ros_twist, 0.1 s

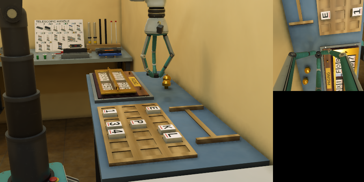R 474 -274 96, 0 0 -100, -70 72 -1, 21, tips 0 -17 199, 14 8 199, -15 9 199. Base. Camera 25 -1263 360, 34 90 -29, 94 -35 0

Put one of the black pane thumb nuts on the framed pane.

twist: {linear: {x: -0.118, y: 0.043, z: 0.004}, angular: {x: 0.00, y: -0.02, z: 1.39}}
gripper: {position: 0.006}
thumb: {thumb_x: 0.000, thumb_y: 0.000, thumb_z: 0.000}
index: {index_x: 0.000, index_y: 0.000, index_z: 0.000}
middle: {middle_x: 0.000, middle_y: 0.000, middle_z: 0.000}
cmd_vel: {linear: {x: 0.000, y: 0.000}, angular: {z: 0.00}}
